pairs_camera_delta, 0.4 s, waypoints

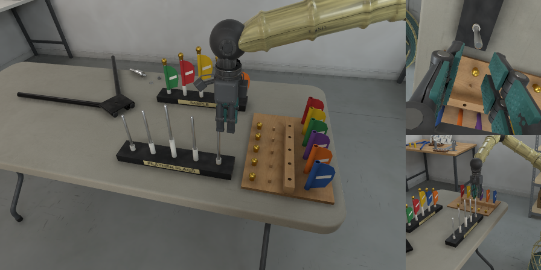R 69 -38 708, 5 75 66, 25 -65 72, 34. Camera 1394, -5 -75 -66

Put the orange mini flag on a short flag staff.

position x=+83 y=-10 z=-23 rotation rx=+0.2 ry=+0.3 rz=+0.0
